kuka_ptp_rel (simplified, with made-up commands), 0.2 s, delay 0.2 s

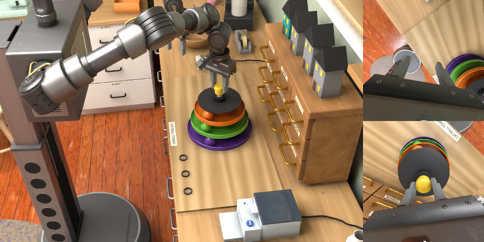R joints 116 -12 -129 62 -60 42 -64, 622 -1 1070, 0 0 -100, -77 64 0, 38. L joints 124 38 -120 124 -69 16 -138, 464 273 1071, 0 1 -100, 76 -64 0, 64. Torso joints 780. Base. Camera 529 -1305 2020, -3 76 -65, 100 -1 -5

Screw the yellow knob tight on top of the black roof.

R: PTP_REL {A1 -0.21, A2 0.08, A3 0.05, A4 0.17, A5 0.10, A6 -0.31, A7 0.12}
R: GRIP(32.1)
